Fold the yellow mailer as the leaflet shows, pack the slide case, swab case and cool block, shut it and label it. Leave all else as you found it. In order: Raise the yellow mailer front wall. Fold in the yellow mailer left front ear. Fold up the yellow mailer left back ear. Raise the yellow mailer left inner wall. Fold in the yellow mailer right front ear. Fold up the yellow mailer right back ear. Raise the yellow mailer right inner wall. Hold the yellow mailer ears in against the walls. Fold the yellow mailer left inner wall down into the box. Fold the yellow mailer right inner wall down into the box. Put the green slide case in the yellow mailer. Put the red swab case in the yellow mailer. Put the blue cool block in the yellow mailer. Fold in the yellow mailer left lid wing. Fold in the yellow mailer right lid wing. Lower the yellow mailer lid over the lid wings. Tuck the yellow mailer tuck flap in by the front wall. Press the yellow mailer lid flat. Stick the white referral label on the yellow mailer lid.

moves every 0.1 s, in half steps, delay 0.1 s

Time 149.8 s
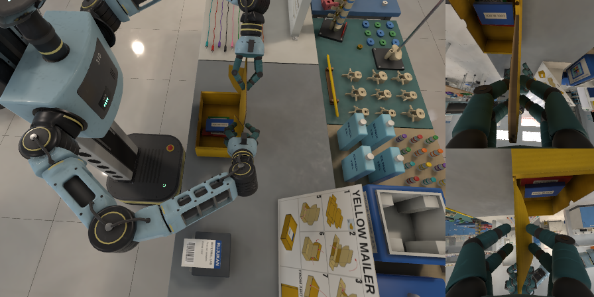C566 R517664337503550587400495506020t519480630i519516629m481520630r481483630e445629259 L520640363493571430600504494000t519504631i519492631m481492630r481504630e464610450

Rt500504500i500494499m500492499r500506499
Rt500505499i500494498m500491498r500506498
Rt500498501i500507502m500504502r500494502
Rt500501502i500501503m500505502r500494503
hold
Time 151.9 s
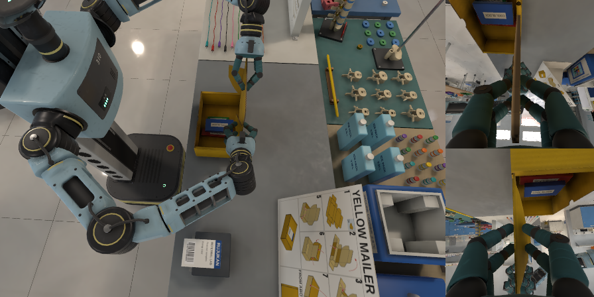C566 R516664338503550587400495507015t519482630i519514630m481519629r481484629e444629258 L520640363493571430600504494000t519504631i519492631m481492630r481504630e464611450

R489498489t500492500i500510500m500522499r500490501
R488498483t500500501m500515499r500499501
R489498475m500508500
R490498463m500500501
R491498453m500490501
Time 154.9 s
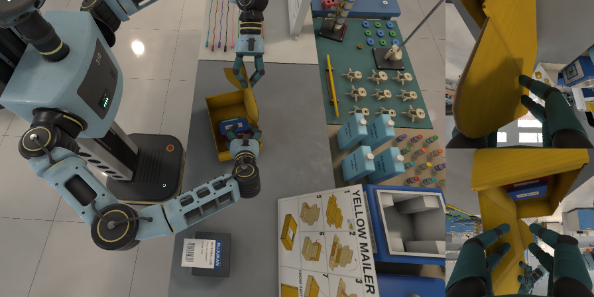C566 R519664336502549587400499503028t519478631i519522631m481522631r481477632e446630260 L521639364497572430600502498000t519504630i519492631m481495629r481508630e464610451

Rt500519492i500471486m500470486r500530485
R497498510t500522489i500469482m500468481r500529482
Rt500517492i500477487m500475485r500522486
Rt500509497i500488495m500483491r500515492
Rt500502500i500497500m500492496r500506498
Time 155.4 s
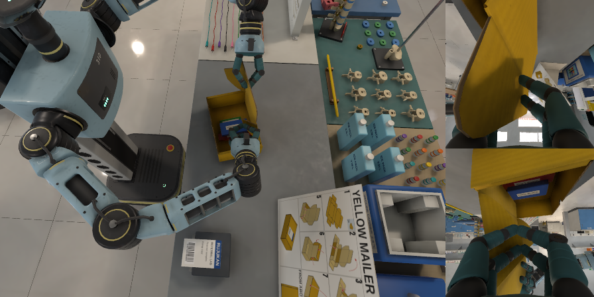C566 R519664337502549587400499504000t519492626i519502624m481507627r481497625e447630260 L521639364496571430600503498000t519504630i519492631m481494629r481507630e464610451

Rt500497502i500506503m500500501r500497502
Rt500494503i500511505m500506503r500492504
Rm500505502
Rt499500500i500501500m500498499r500499500
Rt499512494i500483491m500482490r500513492
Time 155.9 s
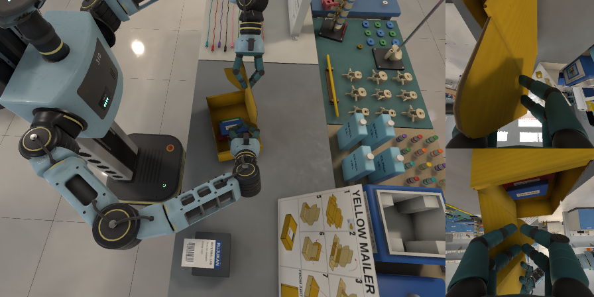C566 R519664337502549587400498504007t519487630i519510629m481512629r481495627e447630260 L521639364496571430600503497000t519504630i519492631m481495629r481507630e464610451

Rt500520489i500470481m500470481r500524483
hold
Rt500512494i500482489m500478486r500519488
Rt500505498i500491495m500487493r500510494
Rt500499501i500501500m500496498r500501499
Rt500493503i500510503m500506502r500492503 Lt499478487i500536473
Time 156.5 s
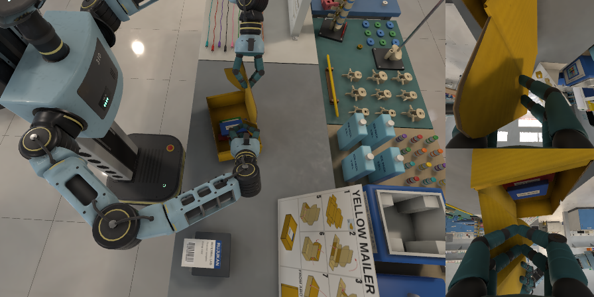C566 R519664337502549587400498504000t519492627i519503626m481507627r481497625e447630260 L521639364496571430600503497000t519504630i519492631m481495629r481507630e464610451

Rt500492503i500510504m500507503r500491504
Rt500498501i500502501m500501500r500497501
Rt500511495i500485492m500484491r500511493
Rt500521489i500472482m500471481r500523484
Rt500518490i500475484
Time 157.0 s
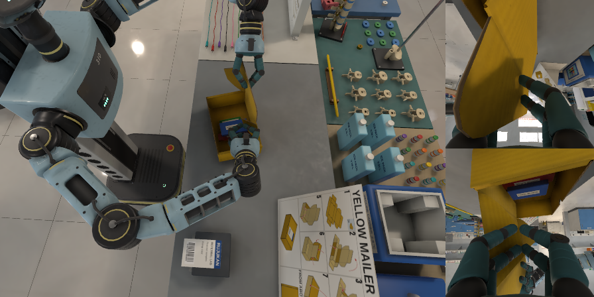C566 R519664337502549587400498504000t519492627i519504626m481508627r481497625e447630260 L521639364496571430600503498000t519504630i519492631m481494629r481507630e464610451

Rt500511494i500483490m500479487r500517489
Rt500505498i500492496m500488493r500508495
Rt500499501i500501501m500497499r500499501
Rt500492503i500510504m500507503r500490504
Rt500492503i500511504m500507503r500489505
Rt500498501i500503501m500501500r500495502
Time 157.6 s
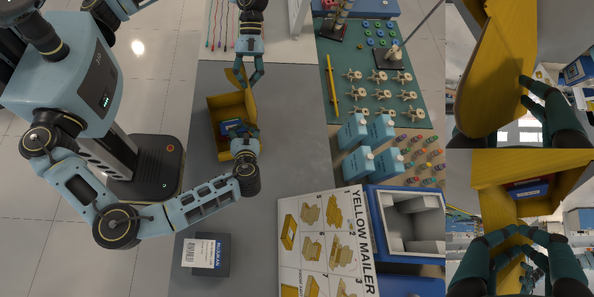C566 R519664337502549587400498504000t519490628i519505626m481510628r481497625e447630260 L521639364496571430600503497000t519504630i519492631m481495629r481507630e464610451

Rt500511495i500485492m500483491r500510494
Rt500521489i500471482m500470481r500523484
Rt500518490
Rt500512494i500484490m500480487r500517489 Li500536472
Rt500505498i500493496m500488494r500508495
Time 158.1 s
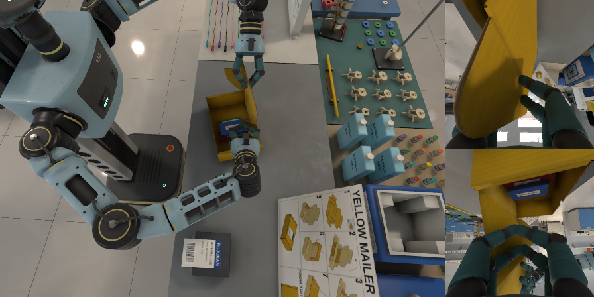C566 R519664337502549587400498504000t519492627i519502625m481508627r481498625e447630260 L521639364496571430600503497000t519504630i519492631m481495629r481507630e464610451

Rt500499501i500502501m500498499r500499500
Rt500492503i500511504m500507503r500490504
Rt500492503i500511504m500508503r500489504
Rt500498500i500503501m500501500r500495502
Rt500511494i500485492m500484491r500510494
Rt500521489i500471482m500470481r500523485
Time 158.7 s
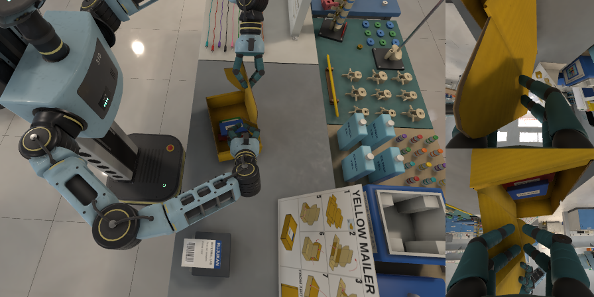C566 R519664337502549587400499503008t519486629i519511628m481513629r481494626e447630260 L521639364497571430600503498000t519504630i519492631m481495629r481507630e464610451

Rm500474483
Rt500511495i500484490m500480488r500516490
Rt500505498i500493496m500488494r500508496
Rt500499501i500502501m500498499r500499501
Rt500492503i500511504m500507503r500489504
Rt500492503i500511504m500508503r500488504 Li501537471m501527481r501467478
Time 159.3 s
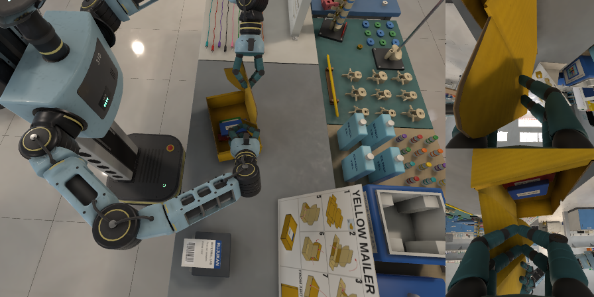C566 R519664337502549587400498504000t519491627i519504625m481509627r481497625e447630260 L521639364496571430600503498000t519504630i519492631m481495629r481507630e464610451

Rt500498501i500503501m500501500r500495502
Rt500511495i500485492m500484491r500510494
Rt500521489i500471482m500470481r500523485
Rt500518490i500474484m500474483
Rt500511495i500484491m500480488r500516490
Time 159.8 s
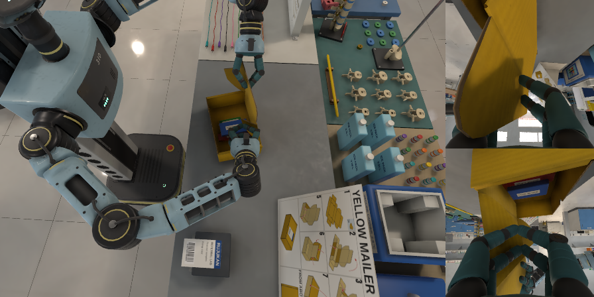C566 R519664337502549587400499504000t519492627i519503624m481508626r481497624e447630260 L521639364497571430600502498000t519504630i519492631m481494629r481507630e464610451

Rt500505498i500493497m500489494r500507496
Rt500499501i500502501m500498499r500498501
Rt500492503i500511504m500507503r500489505
Rt500492503i500511504m500508503r500488505
Rt500498501i500503502m500501501r500495502
Rt500511495i500485493m500484492r500510494
Rt500521488i500471482m500470481r500523484
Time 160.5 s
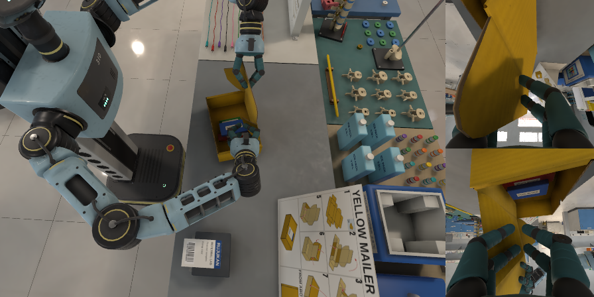C566 R519664337502549587400499503010t519485630i519511628m481514629r481494626e447630260 L521639364497571430600503498000t519504630i519492631m481495629r481507630e464610451

Rt500518490m500474483
Rt500510495i500485491m500482489r500514491 Lt499479488i501537470m501527481r501467478
Rt500503499i500494497m500490495r500506497
Rt500497502i500503501m500499500r500497502
Rt500492504i500512505m500508504r500488506
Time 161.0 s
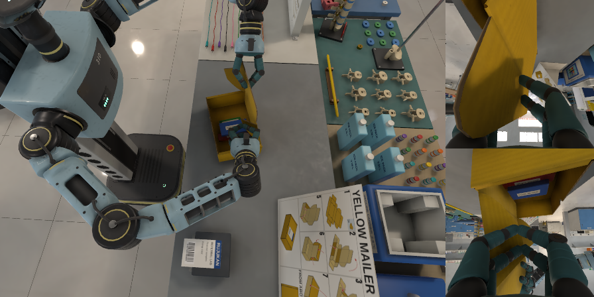C566 R519664337502549587400499504000t519492627i519503625m481508626r481498624e447630260 L521639364497571430600503498000t519504630i519492631m481494629r481507630e464610451

Rt500492503i500511504m500508503r500488505
Rt500499500i500502501m500501500r500495502
Rt500512494i500484492m500483491r500511493
Rt500522489i500471482m500470481r500523484
Rm500473483r500522485
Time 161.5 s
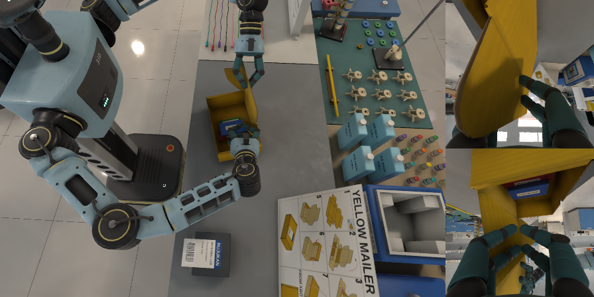C566 R519664337502549587400499504000t519492627i519504626m481508627r481497625e447630260 L521639364497571430600503498000t519504630i519492631m481494629r481507630e464610451

Rt500510495i500485491m500481489r500515491
Rt500503499i500494497m500490495r500507497
Rt500497501i500503501m500499500r500498501
Rt500491504i500511505m500508504r500489505
Rt500492503i500511504
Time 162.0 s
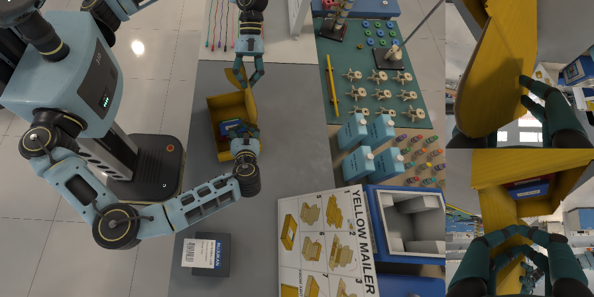C566 R519664337502549587400499504000t519492627i519504625m481508627r481497625e447630260 L521639364497571430600503498000t519504630i519492631m481494629r481507630e464610451

Rt500501500i500499500m500498499r500498501
Rt500514494i500481490m500481489r500513492
Rt500521489i500470481m500470480r500524484
Ri500476484m500475483r500521485
Rt500510495i500485491m500482489r500515491
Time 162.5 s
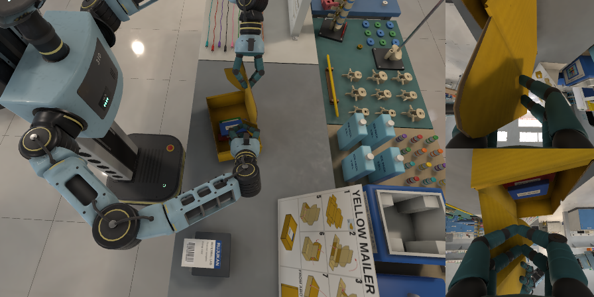C566 R519664337502549587400499504000t519493627i519503625m481508626r481498624e447630260 L521639364497571430600503498000t519504630i519492631m481494629r481507630e464610451

Rt500504499i500494497m500490495r500506497
Rt500497501i500503501m500499500r500497501
Rt500491503i500511504m500508503r500488505
Ri500511504 Li501537470m501526482r501467478
Rt500501500i500499500m500498499r500498501
Rt500514494i500482491m500481490r500513492
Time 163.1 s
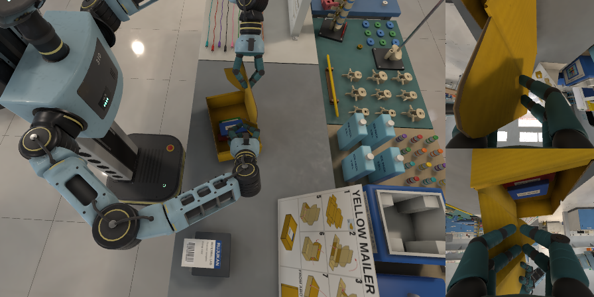C566 R519664337502549587400498503008t519486629i519510628m481513629r481494626e447630260 L521639364497571430600503498000t519504630i519492631m481495629r481507630e464610451

Rt500522488i500471481m500470480r500524483
Rt500517490i500476484m500475483r500521485
Rt500510495i500485491m500482489r500514491
Rt500503499i500494497m500491495r500506497
Rt500497501i500503501m500500501r500497501
Rt500491503i500511504m500509504r500488505
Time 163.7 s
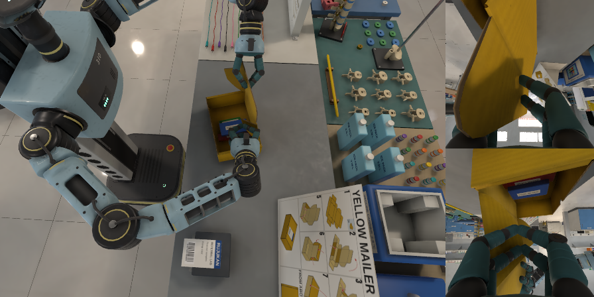C566 R519664337502549587400499504000t519492627i519503625m481508626r481498624e447630260 L521639364497571430600503498000t519504630i519492631m481494629r481507630e464610451

Rt500492503i500511504
Rt500501500i500499500m500498499r500498501
Rt500514494i500482490m500480489r500513492
Rt500522489i500471482m500469480r500523484 Li501537469m501526482r501467478
Rt500517491m500475483r500520486
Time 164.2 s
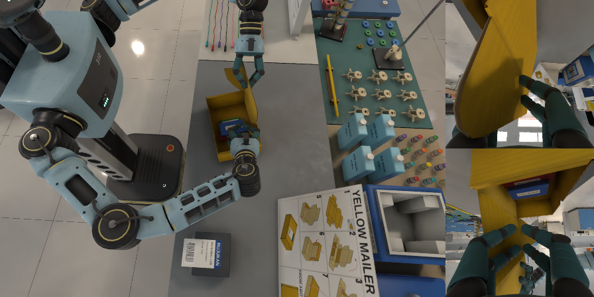C566 R519664337503549587400499504000t519490628i519506626m481509627r481496625e447630260 L521639364497571430600503498000t519504630i519492631m481494629r481507630e464610451

Rt500508496i500487493m500484491r500512493
Rt500502500i500497499m500493497r500503499
Rt500495502i500506503m500503501r500494503
Rt500492503i500511504m500508503r500488505
hold
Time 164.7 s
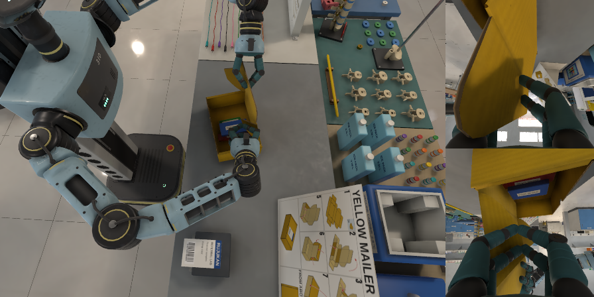C566 R519664337502549587400499504000t519492628i519504625m481508627r481497624e447630260 L521639364497571430600503498000t519504630i519492631m481494629r481507630e464610451

Rt500504498i500494497m500492497r500503499
Rt500516492i500478487m500476486r500517489
Rt500521489i500471482m500470481r500524484
Rt500515492i500479486m500476484r500520486
Rt500508496i500488493m500484491r500512493
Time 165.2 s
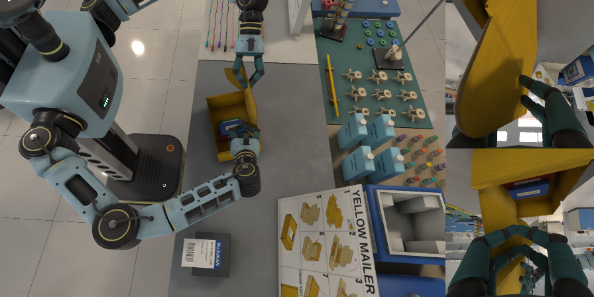C566 R519664337502549587400499504000t519492627i519503625m481508627r481497624e447630260 L521639364497571430600503498000t519504630i519492631m481494629r481507630e464610451

Rt500502500i500497499m500493497r500503499
Rt500495502i500506503m500502501r500494503
Rt500492503i500512505m500508503r500489505
hold
Rt500504498i500495497m500493496r500502498
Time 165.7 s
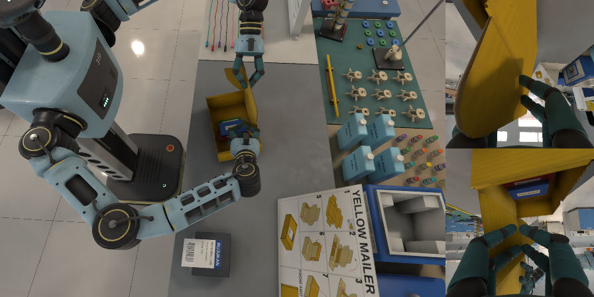C566 R519664337502549587400498504006t519487629i519509628m481512628r481495626e447630260 L521639364497571430600503498000t519504631i519492631m481494629r481507630e464610451

Rt500516492i500477487m500477487r500517489
Rt500521489i500471481m500470481r500523484
Rt500515492i500479486m500476484r500519486
Rt500508497i500488493m500484491r500512493
Rt500501500i500497499m500493497r500503499 Li501538468m501526482r501467477
Rt500495502i500506503m500503501r500494503
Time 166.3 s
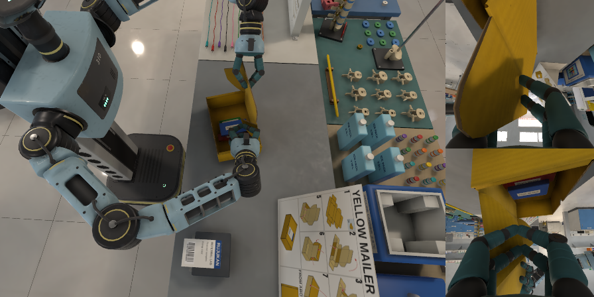C566 R519664337502549587400499504000t519493626i519503624m481508626r481498624e447630260 L521639364497571430600503498000t519504630i519492631m481494629r481507630e464610451

Rt500492504i500512505m500509504r500488505
Rt500493503m500508503
Rt500504498i500495497m500492496r500503498
Rt500517491i500477486m500475486r500517489
Rt500521489i500470481m500469481r500524484
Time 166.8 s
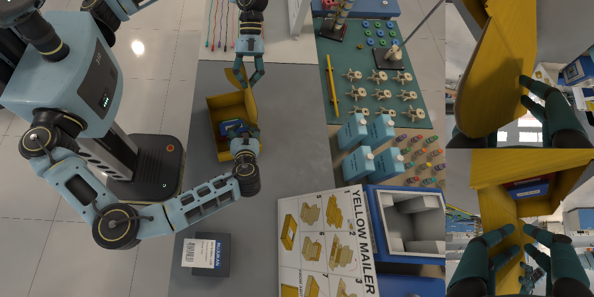C566 R519664337502549587400499503011t519485630i519512629m481515630r481494626e447630260 L521639364497571430600503498000t519504631i519492631m481495629r481507630e464610451

Rt500514492i500479486m500476484r500520486 Li501538468m501526482r501467478
Rt500508497i500488494m500484491r500512493
Rt500502500i500497499m500493497r500503499
Rt500495502i500506503m500502501r500494503
Rt500491503i500512504m500508503r500489505
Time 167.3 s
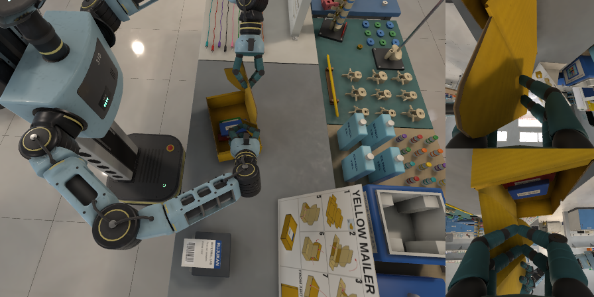C566 R519664337502549587400499504000t519492627i519503625m481508627r481497624e447630260 L521639364497571430600503498000t519504631i519492631m481494629r481507630e464610451

hold
Rt500504498i500495497m500493496r500502498
Rt500517492i500477487m500477486r500516489 Li501538468m501526483r501467478
Rt500522489i500471482m500470481r500523484
Rt500515493i500479487m500477485r500519487
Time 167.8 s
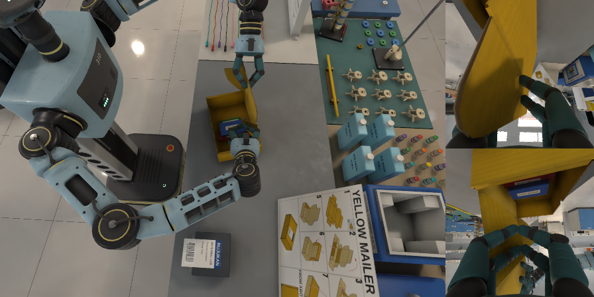C566 R519664337502549587400499504000t519492626i519503624m481508626r481497624e447630260 L521639364497571430600503498000t519504631i519492631m481494630r481507630e464610451

Rt500508496i500488493m500485491r500512493
Rt500501500i500497499m500493497r500503499
Rt500495502i500506503m500503502r500494503
Rt500491504i500512505m500508504r500488506
Rt500493503m500508503r500489505
R492500503t500504499i500496498m500493497r500501499
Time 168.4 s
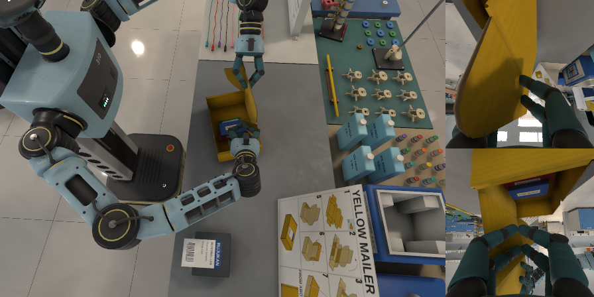C566 R519664337502549587400499504003t519488629i519507627m481511628r481496625e447630260 L521639364497571430600503498000t519504631i519492631m481494630r481507630e464610451

R479504490t500516492i500478488m500477487r500516490
R470506471t500521488i500470481m500469480r500524483
R472508451t500515491i500478485m500476484r500521486 Lt499479489i501538468m501527482r501468479
R484506431t500510494i500484489m500480487r500516489 Li501538468m501528481r501468478
R497504418t500496501i500501500m500498498r500498500 Li501538468m501529480r501469479
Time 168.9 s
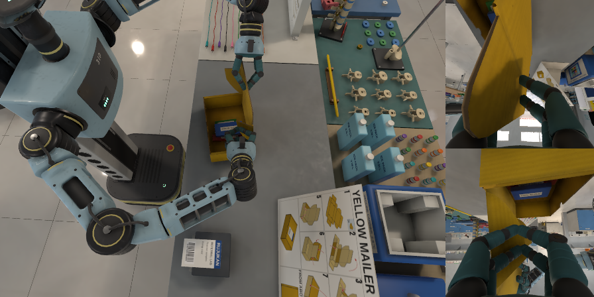C566 R516665334502549587400499503000t519493626i519503625m481507626r481498624e443630257 L520640363495571430600503496000t519504631i519492631m481493630r481506629e464610450

R512500412t500478505i500525506m500522505r500474506
R522498411t500470504i500535506m500532505r500464506
R525494425t500476503i500531505m500529504r500468505
R517496454m500517502r500482502
Rt500497500i500507500m500506500
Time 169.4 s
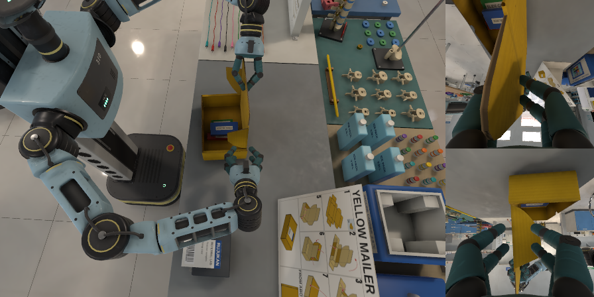C566 R518665317501550587400498502038t519470631i519525630m481527631r481474630e442631256 L520640363493571430600504494000t518505631i519492631m481493630r481505630e464610450

R500498496i500502500m500501500r500499500
Rt500501500m500499499r500501500
Ri500499500
R498498500m500498500 Lt500483491i501532476m501524485r501474484
Rt500501500r500501500 Lt500493497i500514493m500510495r500490495
Rr500501500 Lt500501500i500499500m500499500r500501500
Rt500501500 Lt500503500i500497500m500497500r500503500
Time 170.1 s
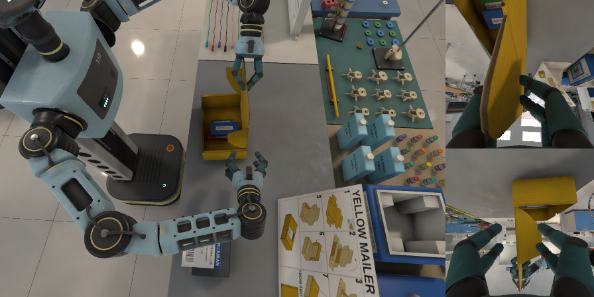C566 R520665313501550587400498502055t519465631i519535631m481535631r481464631e443631257 L520640363493571430600504494000t519505631i519491631m481492631r481506630e464610450

Rt500501500i500499500m500499500r500502500 Lt500505500i500496500m500496500r500505500
Lt500515499i500488499m500487499r500514500
Li500489500m500488500
Lt500509500i500494500m500493500r500508501
hold
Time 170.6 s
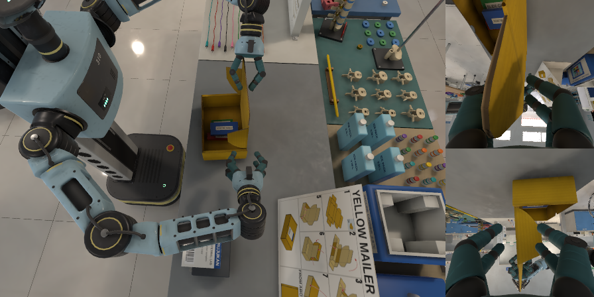C566 R520665313501550587400498502053t519465631i519535631m481535631r481466631e443631257 L520640363493571430600504494023t519519631i519480631m481480631r481518630e464610450

hold
R496494504500498498500t500505500i500495500m500495500r500505500 L497498508t500505500i500494500m500495500r500506500
R499462526491494495500 L494496549497494494500t500514500i500486500m500486500r500515500
R500422552483490490500t500505500m500495500r500505500 L490494602497486490500i500486500r500514500
R503390574475488489500i500497500m500496499 L484496643496482486500m500490500
R502378586471490489500t500510498i500486497m500485496r500514497e535420542 L484500661496482486500
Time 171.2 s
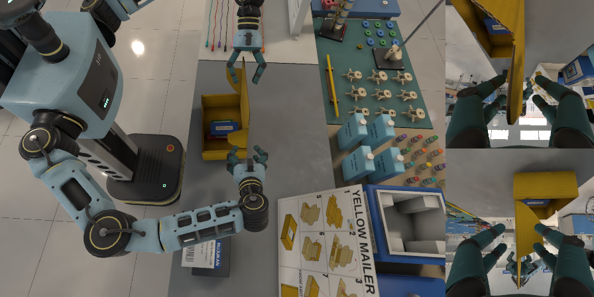C566 R520658317499555584400502498044t519470631i519531631m481530631r481470631e444628258 L520639372499570429600500499047t519532631i519469631m481469631r481531631e461611456

R503392594471496493500t500503499i500496499m500495499r500504499 L490520660505488491500
R504416600475500497500t500509498i500487497m500487497r500513497 L497542651512494497500
R502448606484500498500t500500501i500501501m500501501r500499501 L503566631506498499500
R499476611490500499500t500508498i500488497m500489497r500512497 L506584604494500499500
R495492613494500499500t500500501i500502502m500503502r500498502 L503600560468502500500e473560531
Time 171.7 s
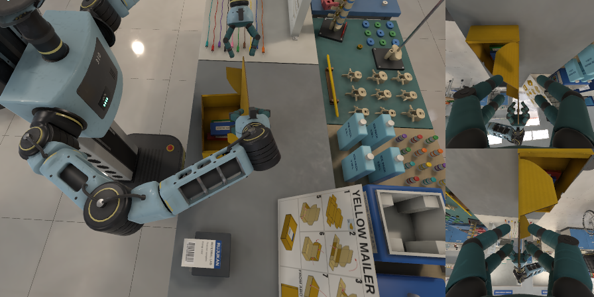C566 R521640335499568573400505494026t519478630i519520629m481519629r481480629e451614267 L519645401508572431600495506052t519534631i519466631m481466631r481534631e447616476

R493498612t500506498i500491498m500492498r500509498 L502606518447504498500e484570520
R493500581t500497502i500505503m500506503r500495503 L502580496453502497500
R495500543500500500500i500504502r500495502 L501544494
R495500513m500506502
hold
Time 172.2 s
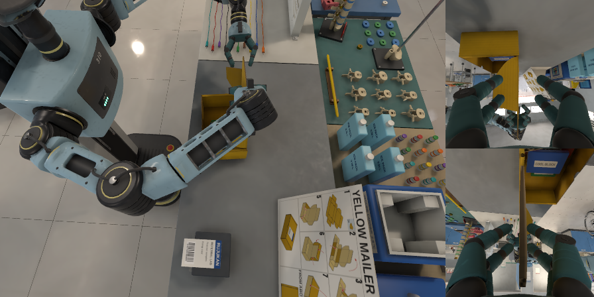C566 R520640355499571571400505494025t519479631i519520631m481520631r481480631e455611276 L520663407507551414600495505052t519534631i519466631m481466631r481534631e443627480

hold
hold
hold
L498500498
R498498496
L498500496
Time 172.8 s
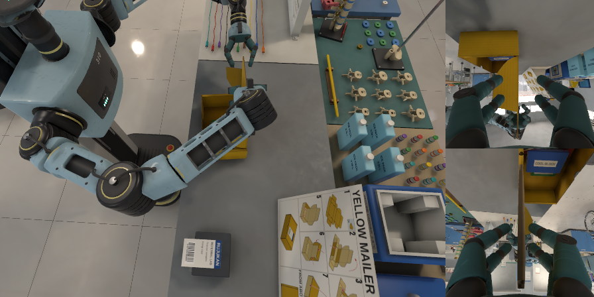C566 R520640355499571571400505494027t519478631i519522631m481522631r481478631e456611276 L520663407507550414600495505052t519534631i519466631m481466631r481534631e443627480

hold
R498500496
hold
R498500498
hold
Rt500505500i500495500m500495500r500506500
hold
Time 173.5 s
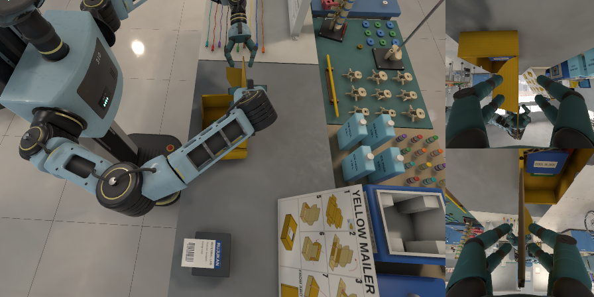C566 R520640355499570571400505494027t519478631i519522631m481522631r481478631e455611276 L520663407507550414600495505052t519534631i519466631m481466631r481534631e443628480

Rt500505500i500495500m500495500
Rt500505500i500495500m500495500r500506500
Rt500505500i500495500m500495500r500506500
Rt500505500i500495500m500495500r500506500
Rt500505500i500495500m500495500r500506500
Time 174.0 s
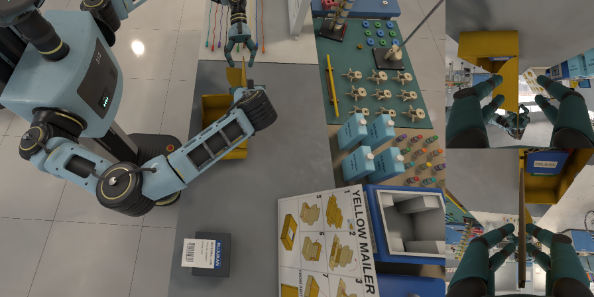C566 R520640355499570571400505494013t519486631i519515631m481515631r481486631e456611276 L520663407507550414600495505052t519534631i519466631m481466631r481534631e443628480

Rt500505500i500495500m500495500r500506500
Rt500505500i500495500m500495500r500506500
Rt500505500i500495500m500495500r500505500
Rt500504500i500499500m500495500r500501500 L498498486
Rt500508496i500487494m500488494r500513493 L504502461498502500500
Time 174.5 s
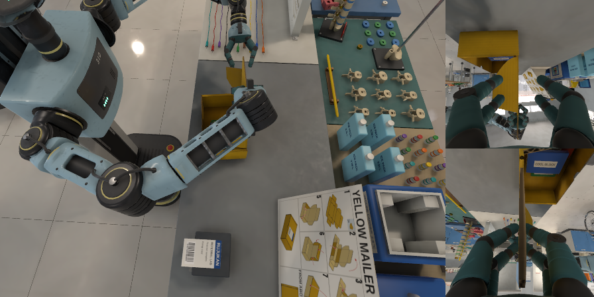C566 R520640355499570571400505494001t519493631i519509632m481509631r481492632e456611276 L520663407507550414600495505052t519534631i519466631m481466631r481534631e443628480

Rt500516490i500474484m500476485r500526483 L501504441
Rt500523484i500464474m500466474r500536473 L491504437
L481500440t500498500i500503500m500503500r500497500
Rt500521486i500466475m500467476 L479498444t500493499i500511499m500511499r500489499
Rt500521487 L484498446t500486497i500520496m500520496r500480496
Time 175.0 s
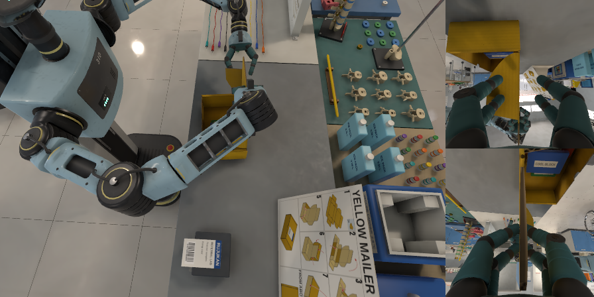C566 R521640355499570571400504494000t519495630i519507631m481507630r481494631e456611276 L519664397506550414600495504052t519534631i519466631m481466631r481534631e446628478

L490498445t500478494i500532489m500532490r500468489
L498498448t500483496i500524492m500524492r500476492
L502498451t500507502i500489503m500490503r500511503
L505498455t500511505i500482507m500484506r500517507
L508498463m500481507r500520507
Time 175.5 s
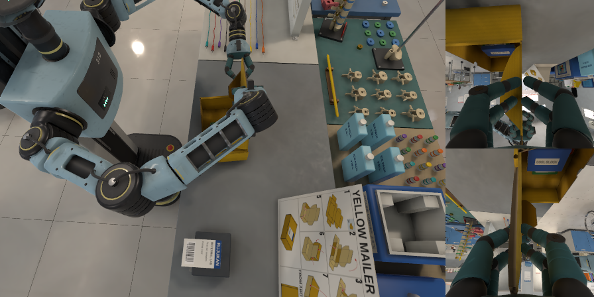C566 R521639354499570571400505494000t519495630i519507630m481507630r481494631e455611276 L518664387506550413600495504005t519514627i519493625m481488626r481511626e449628475

L511498475t500500501i500495502m500490504r500505502
L510498483m500496502r500498500
L507498489i500503499m500505498r500494498
L503500492t500495498i500508498m500514496r500489497
L499500494
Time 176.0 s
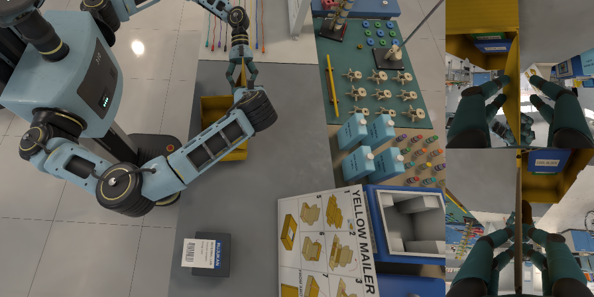C566 R521640354499570571400505494000t519495630i519507630m481507630r481494631e455611276 L520664381506550413600495504029t519523631i519478631m481470633r481524632e453628471

Lt500495499i500507498m500512497r500493498
Lt500496500i500506499m500510498r500494499
Lt500495500i500506499m500510498r500494499
Lt500495499i500507498m500511497r500493498
Lt500494499i500508498m500512497r500492498
